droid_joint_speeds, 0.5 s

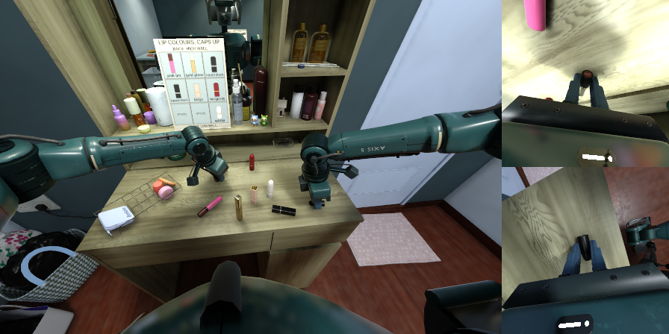R joints 104 45 -121 111 -92 81 163, 410 -255 776, -5 -26 -96, -99 16 1, 19. L joints 88 24 -102 84 78 -61 26, 564 56 775, 30 -17 -94, 62 78 5, 18. Torso joints 272. Base. Head -7 41. Camera 113 -10 1208, 75 -9 -66, -12 -99 0

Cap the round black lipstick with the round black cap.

[0.10, 0.09, 0.10, 0.03, 0.16, 0.05, -0.07, 1.00, 0.05, 0.05, 0.04, 0.11, -0.02, -0.02, 0.07, 1.00, 0.004, 0.000, 0.000, 0.000, 0.00, 0.00]
